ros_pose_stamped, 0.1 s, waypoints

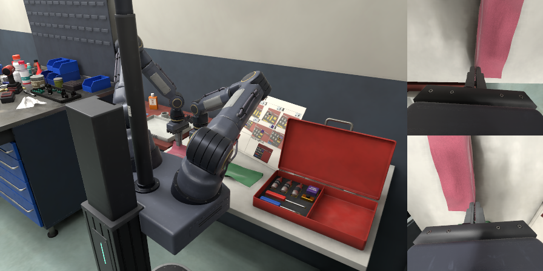R 393 128 45, -1 0 -100, 100 2 -1, 2. L 390 271 45, 0 -1 -100, -100 -2 0, 2. Base. Camera -520 -688 741, 67 59 -45, 65 -76 -2
right_pose: {position: {x: 0.3927, y: 0.1278, z: 0.0452}, orientation: {x: -0.699, y: -0.716, z: 0.003, w: 0.001}}
right_gripper: {position: 0.0020}
left_pose: {position: {x: 0.3901, y: 0.2712, z: 0.0446}, orientation: {x: 0.714, y: -0.700, z: 0.001, w: 0.003}}
left_gripper: {position: 0.0019}
base: {forward: 0.0000, left: 0.0000, turn_left: 0.000}

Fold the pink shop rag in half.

right_pose: {position: {x: 0.4175, y: 0.1288, z: 0.0159}, orientation: {x: -0.699, y: -0.715, z: 0.002, w: 0.000}}
right_gripper: {position: 0.0240}
left_pose: {position: {x: 0.4152, y: 0.2726, z: 0.0160}, orientation: {x: 0.712, y: -0.702, z: -0.001, w: 0.005}}
left_gripper: {position: 0.0239}
base: {forward: 0.0001, left: 0.0001, turn_left: 0.000}
